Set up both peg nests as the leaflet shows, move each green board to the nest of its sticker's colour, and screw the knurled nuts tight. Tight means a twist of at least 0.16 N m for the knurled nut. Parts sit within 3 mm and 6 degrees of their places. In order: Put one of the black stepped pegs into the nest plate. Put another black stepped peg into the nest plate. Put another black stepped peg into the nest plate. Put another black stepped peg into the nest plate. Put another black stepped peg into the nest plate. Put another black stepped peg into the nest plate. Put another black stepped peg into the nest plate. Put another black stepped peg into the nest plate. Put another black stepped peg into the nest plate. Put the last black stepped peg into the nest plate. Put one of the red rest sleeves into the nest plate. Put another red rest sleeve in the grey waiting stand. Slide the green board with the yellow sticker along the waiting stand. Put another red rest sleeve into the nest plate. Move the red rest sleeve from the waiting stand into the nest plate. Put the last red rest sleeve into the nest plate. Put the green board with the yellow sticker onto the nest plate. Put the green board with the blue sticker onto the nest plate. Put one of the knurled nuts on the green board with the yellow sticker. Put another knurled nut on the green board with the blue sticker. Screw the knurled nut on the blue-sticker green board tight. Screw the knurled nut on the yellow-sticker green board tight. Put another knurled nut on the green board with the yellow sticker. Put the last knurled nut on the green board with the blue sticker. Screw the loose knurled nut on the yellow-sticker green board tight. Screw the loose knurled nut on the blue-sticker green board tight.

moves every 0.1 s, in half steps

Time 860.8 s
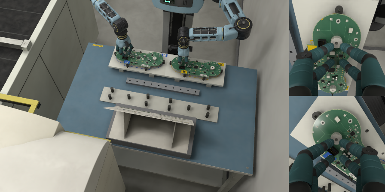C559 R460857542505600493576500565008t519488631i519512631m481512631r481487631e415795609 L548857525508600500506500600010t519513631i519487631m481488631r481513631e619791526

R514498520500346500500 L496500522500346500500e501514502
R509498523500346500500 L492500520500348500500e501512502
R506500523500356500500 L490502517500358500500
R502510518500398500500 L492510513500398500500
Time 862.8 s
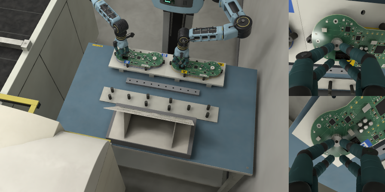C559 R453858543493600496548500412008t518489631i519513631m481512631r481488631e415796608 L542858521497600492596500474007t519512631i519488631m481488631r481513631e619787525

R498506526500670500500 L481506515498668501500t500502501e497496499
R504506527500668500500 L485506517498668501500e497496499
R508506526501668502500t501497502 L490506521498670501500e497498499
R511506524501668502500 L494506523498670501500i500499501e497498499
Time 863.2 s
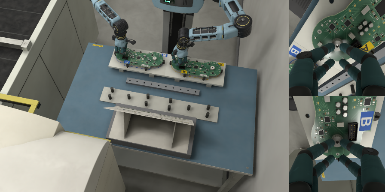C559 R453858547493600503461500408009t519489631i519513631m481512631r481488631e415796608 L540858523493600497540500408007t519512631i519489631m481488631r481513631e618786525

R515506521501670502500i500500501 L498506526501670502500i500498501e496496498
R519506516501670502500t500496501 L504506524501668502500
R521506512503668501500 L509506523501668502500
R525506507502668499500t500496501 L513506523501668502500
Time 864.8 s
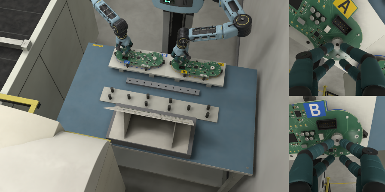C559 R458858549503600508405500531009t518488631i519513631m481512631r481488631e415797609 L541858529496600507412500453010t518513632i519487632m481488631r481513631e618785525

R477488499500344500500 L489490484501344502500t500500499e506496501
R479494495501338502500t500499500 L492494481501336502500t500499499e503498501
R480498492501336502500 L496498481500334500500t500498499
R485500486500334500500 L502500479500334500500
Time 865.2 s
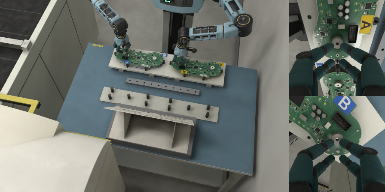C559 R454857549495600507419500442009t518487631i519512631m481512631r481488631e415796609 L539857526492600501486500401010t518513631i519487632m481488631r481513631e619784525

R488500482500334500500 L507500478500334500500e500502500
R492498478500334500500 L512500479500334500500
R498498480500334500500 L515498483500334500500
R504498478500332500500 L518500488498334501500e499504498
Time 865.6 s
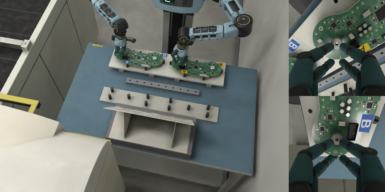C559 R452857545492600501494501400009t518487631i519512631m481512631r481488631e415796609 L541857522494600495568500427010t518513631i519487632m481488631r481513631e619785525

R510500479498332501500e499494498 L523500491498334501500e497502499
R514500481498334501500e499492498 L524500496498334501500e497504499
R517498486498334501500 L526500502500332500500e499504498
R522498490500334500500 L525500507500332500500
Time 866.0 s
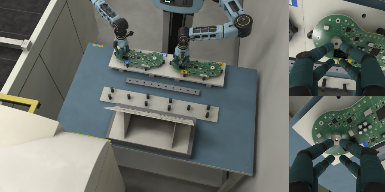C559 R454857542494600494575500434009t518487631i519512631m481512631r481488631e415795609 L544857521500600491600500508009t518513631i519487632m481488631r481513631e619786525

R523498494500334500500 L522500511500334500500
R525500497500334500500 L520498515500334500500
R524500503500334500500 L518500519500334500500e503512501
R526500509500334500500e499494498 L513500523500334500500e498512501
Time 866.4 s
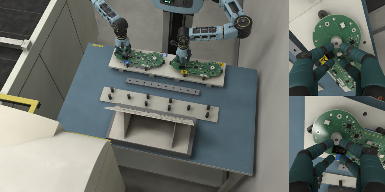C559 R457857541501600492599500517009t518487631i519512631m481512631r481488631e415795609 L547857523507600495556500583009t518513631i519487632m481488631r481513631e619788525

R522498514500334500500 L507500524500334500500e503510501
R520498518499334498500 L501500526500334500500e496512501
R514498520499334498500 L497500527500334500500
R511500524499334498500 L491498523500334500500
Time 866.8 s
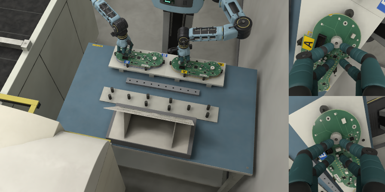C559 R461857543507600496549500587009t518487631i519512631m481512631r481488631e415794609 L548857526508600502470500595009t518513631i519487632m481488631r481513631e619789525

R506502523500344500500 L489502520500346500500
R504510519500388500500 L492510513500388500500
R501518509500448500500 L497518507500448500500
R501516497500528500500 L506516498500528500500e494502499
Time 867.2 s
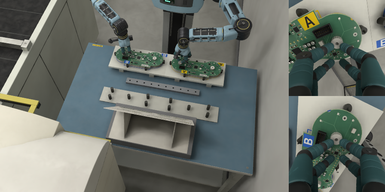C559 R461858546509600502484500599009t518487631i519512631m481512631r481488631e415794609 L546858529505600507417500556009t518513631i519487632m481488631r481513631e619792526

R501510487498594501500 L512512492500594500500e495488496
R498506482500636500500 L514506485500636500500
R494506480500658500500t501500500e501502497 L512506482500656500500i500501499
R488506482499664498500 L507506478501664497500
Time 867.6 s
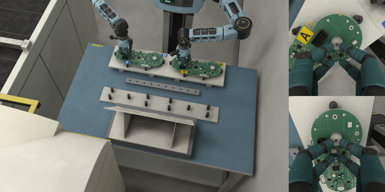C559 R461858543507600496539500592009t518487631i519512631m481512631r481488631e415795608 L548859527507600503461500592009t519512631i519487631m481488631r481513631e619790525

R484506484500668500500i500501500 L504506478501668497500
R480506489499668498500 L497506478499668498500t500501501
R477506494499668498500 L492506478499668498500e496486498
R476506500499668498500 L488504482499668498500t500502501i500502500e496484498
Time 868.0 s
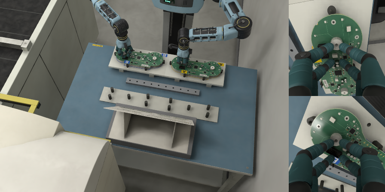C559 R458859540502600491596501527008t518487631i519512631m481512631r481488631e415795608 L547859523507600496547500588008t519511631i519487631m481488631r481513631e619789525

R476506504500670500500 L485504486499668498500e496482498
R478504510500670500500t501500501 L482506491499668498500
R480504516500668500500 L479506495499668498500t500503501
R485504520500668500500 L478506500499668498500
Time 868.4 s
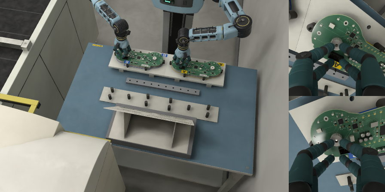C559 R454859541495600493581501442008t518488631i519513631m481513631r481488631e415796608 L544859521501600492598500519007t519512631i519488631m481488631r481513631e618786525

R489506522500668500500 L479504505498668501500i500500501e499494498
R493506525500668500500 L481504511498668501500e499492498
R498504526498668501500t501498501 L483504514498668501500e499492498
R504504527498668501500e500500500 L486506519498668501500i500499501e497494499
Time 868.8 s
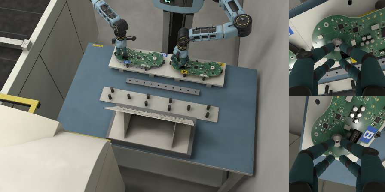C559 R452859545492600500506500400008t519489631i519513631m481512631r481488631e415797608 L541859522494600494576500435007t519512631i519489631m481488631r481513631e618785525

R507504524501658502500t501497501 L489506520498658501500i500498501e497494499
R507504517501614502500 L494506516498614501500e497498499
R505504511501566502500i500499500 Li500497501
Rt500497501 L501504504500528500500i500496501
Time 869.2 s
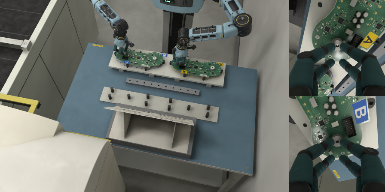C559 R453859547493600505442500419009t519488631i519513631m481512631r481488631e415797608 L539859524492600498519500402007t519513631i519490631m481488631r481513631e618784525

hold
Lt499502501i500496501
Ri500499501 Lt499502502
Rt499499501 Li500496502
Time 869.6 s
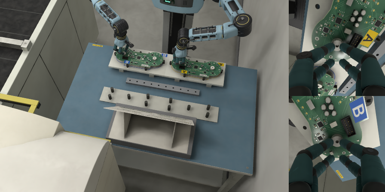C559 R453859547493600505439500421010t519486632i519513631m481512631r481488631e415797608 L539859524492600499515500401008t518512631i519489631m481488631r481513631e618784525

hold
R498500501503482501500t499488500i500511501m500511501r500489500 L500500500499488503500t500514501i500486501m500489500r500510500
R497490495502440503500t500486499i500513500m500511500 L502492496499458506500t500517500i500484499r500511500
R496484488503398505500t500490499i500515500 L506484491497426507500t500518500i500489499
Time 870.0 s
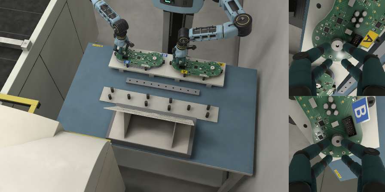C559 R453858547493600505446500416026t518477632i519519632m481519631r481481631e415797608 L539859524491600498521500402029t518523632i519477632m481481632r481519632e618784525

R498482482502368506500t500499499i500508500 L508484490497406507500t500504499i500498499
R502488482500356507500i500501500 L512488492497398507500t500497499
R505494482498352508500 L513494494495396506500i500503500e501498502
R509496484498350508500i500498500e499492503 L513496494495394506500t500497500
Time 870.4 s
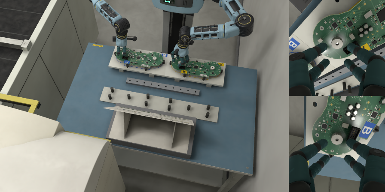C559 R453856544488599498516500401034t518475631i519525631m481523631r481477631e415796608 L541856522491599492567500426034t518526631i519475631m481477632r481523631e620784526

R511498485496350508500t500501500 L513498494493394505500
R514498488495350506500 L514498495493394505500
R516498491493350505500 L516500499492394503500
R518498495493350505500 L516500501493392500500
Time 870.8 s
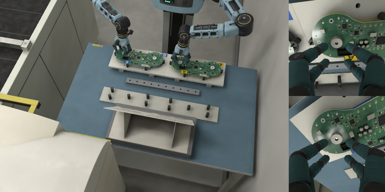C559 R455856542491599486583500444032t518476631i519524631m481523631r481477631e415795611 L543856521496599484597500474032t518524631i519476631m481477632r481524631e619784525

R519498499492350503500 L514500503493392500500
R520498501491350501500 L512498504493392500500
R518498505492350498500 L513498505492394498500
R516502506492372498500 L512502506493408497500e473508492
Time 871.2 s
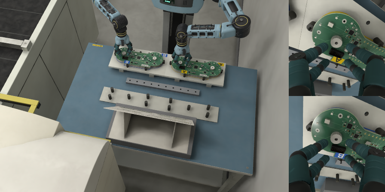C559 R457856541502598481599500511032t518476631i519524631m481523631r481477631e414793616 L545856521505598481597500525032t518524631i519476631m481477632r481524631e616786524

R511512505494414499500 L509512506494438499500e479506495
R505518504 L505520504
R504520502 L504522502
R504516502 L504518502
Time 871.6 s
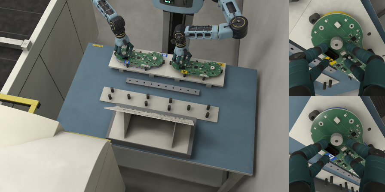C559 R459858542512598481583500555032t518476631i519524631m481523631r481477631e414793617 L546858522512597481583500556032t518524631i519476631m481477632r481524631e613787524

R504510502500498500500
R501504502 L501504502500500500500
R501500502
hold
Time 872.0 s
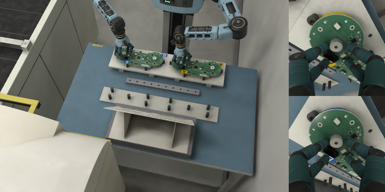C559 R459860542512598482583500556032t518476631i519524631m481523631r481477631e414793617 L546860522512597481583500556032t518524631i519476631m481477632r481524631e613788523

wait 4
R504498502
hold
hold
hold
R501502502t500505500i500494500m500496500r500505500 L503504501t500495500i500506500m500506500r500494500
R500506500t500510500i500489500m500490500 L503506501t500489500
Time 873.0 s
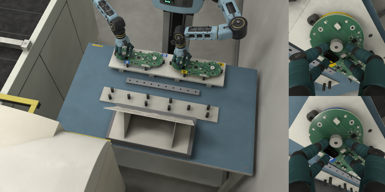C559 R459860542512598482583500556026t518479631i519522631m481522631r481479631e414793617 L546860522512597481583500556027t518522631i519479631m481479632r481521631e613788523

Rt500505500i500494500r500506500 Lt500494500i500506500m500506500r500494500
Rt500499500i500494500m500495500r500506500 L501502502t500494500m500506500r500494500
Ri500499499m500497500r500505500 Lt500495498i500508497m500507497r500493497
R501504502t500507498i500491497m500494498r500507498 L501504502t501486494i500522491m500520491r500481491
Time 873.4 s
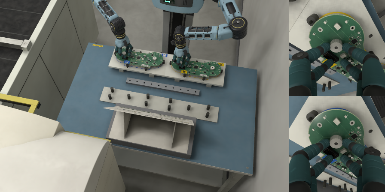C559 R459860542512598482583500556021t518480631i519517631m481514631r481485631e414793617 L546860522512597481583500556019t518516631i519481631m481487630r481513630e613788523

R500502500t500518494i500478491m500480491r500519491 Lt501478489i500533482m500529483r500472483
R498500501497506499500t500525489i500467482m500470483r500529483 L500500500500506500500i500533482r500476486
R497500499498538501500t500525488i500465479m500474483r500526483 L497500499500538500500t500478489i500534482m500519488
R493500497498576501500t500525488i500465480m500478486r500522486 L492500496500576500500t500477489i500534481m500520487r500479488
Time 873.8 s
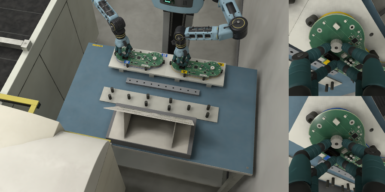C559 R459860541510597480588500548017t518483631i519516631m481504627r481494627e414793617 L546860521510598480588500548017t519515630i519482631m481495627r481506626e613788524

R489500495500606500500t500522490i500468482m500481488r500519488e501504487 L489500495500606500500
R487500495500622500500r500520488e501506480 L487500495500622500500
R483500497500628500500e502508474 L484500499500628500500
R484500499498630501500t501523490i500467482 L483500500500630500500t499480491i500531484m500517490r500483490
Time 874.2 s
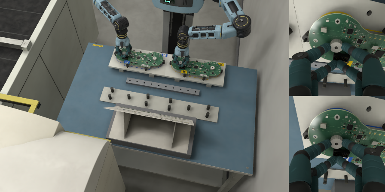C559 R456860541497598479599500487017t518483631i519516631m481504627r481494627e414794615 L543861521497598478599500486017t520515630i519482631m481495627r481505627e617786525

R482500502498630501500 L482500502498630501500t499486495i501522491m500509496r500491496e524484510
R483500504498624501500 L482500505498624501500t499489496i501518493m500505498r500495498
R485500503498592501500 L486500505498590501500t499487495i501522491m500508496r500492496
L491500501498554501500t499484494i501525489m500512494r500489494
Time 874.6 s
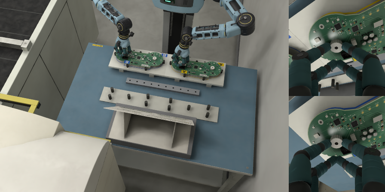C559 R454860542485597484574500433017t518483631i519516631m481504627r481494627e415796610 L541860522485598484574500433018t520516631i519482631m481494627r481506627e621784526

Rt501522490i500468483r500519489 L493500500t498483493i501527487m500514492r500486492
R497500499500510500500 Lt498481492i501530486m500516491r500484491
R497500499i500469483m500482489r500518489 Lt498480490i501532483m500518489r500482489
Lt499480491i502531484
